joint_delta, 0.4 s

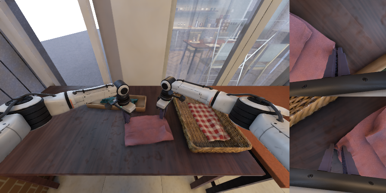R joints 77 18 -87 63 79 -83 -9, 568 -121 13, 1 0 -100, -81 59 0, 21. L joints 78 22 -91 74 80 -82 17, 532 112 13, 0 0 -100, 59 80 0, 3. Torso joints 355. Base. Head 0 40. Camera 154 0 534, 77 0 -64, 0 -100 0

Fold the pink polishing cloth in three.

R496501500509501499507484 L495496497505494504510501 B500500500 E500499
